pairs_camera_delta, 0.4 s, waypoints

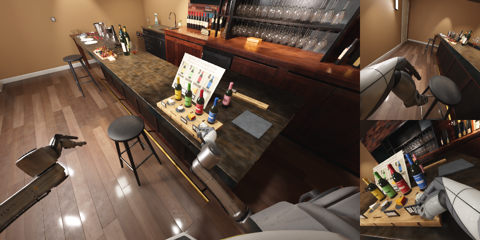R 110 56 762, -48 -16 86, 83 -41 38, 0, tips 17 42 134, 18 57 135, 7 49 68, -11 46 61. L -514 104 679, 30 6 95, 90 31 -31, 29, tips 13 -19 134, 17 -83 136, 7 -47 80, -11 -44 72. Base. Head -18 44. Camera 633, 0 -72 -69

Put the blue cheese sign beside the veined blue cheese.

R: position x=+2 y=+5 z=+2 rotation rx=+2.7 ry=-1.8 rz=+1.8 thumb thumb_x=+1 thumb_y=+9 thumb_z=-3 index index_x=+2 index_y=-11 index_z=-4 middle middle_x=+0 middle_y=+0 middle_z=+0 ring ring_x=+0 ring_y=+0 ring_z=+0 | L: position x=+0 y=+0 z=+0 rotation rx=+0.0 ry=+0.0 rz=+0.0 grip=+1 thumb thumb_x=+0 thumb_y=+0 thumb_z=+0 index index_x=+0 index_y=+0 index_z=+0 middle middle_x=+0 middle_y=+0 middle_z=+0 ring ring_x=+0 ring_y=+0 ring_z=+0 | base forward=+0 left=+0 turn_left=+0.0
